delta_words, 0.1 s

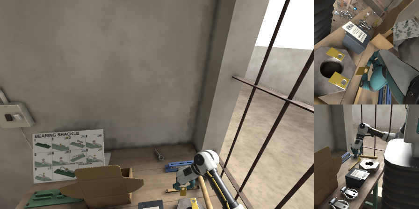R 131 682 367, 1 100 0, -100 1 -9, 15, tips 17 25 107, 18 67 108, 6 45 64, -10 42 57, -22 42 52. Base. Camera 789, 0 47 88, 100 0 0

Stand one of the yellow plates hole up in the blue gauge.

R left 6 up 1 away 35 tipaway 4 ccw 1 tipright 3 close 15t499507498i501490496m500500500r500500500l501499501 B500500500
